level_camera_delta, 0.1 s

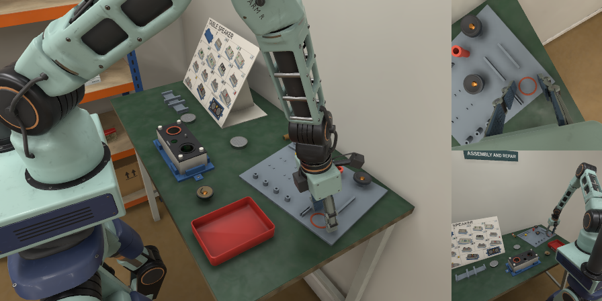R 220 603 507, 26 96 6, 24 0 -97, 57. Base. Camera 635, -2 62 79, 100 3 0

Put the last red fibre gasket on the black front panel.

R500505500500500501490
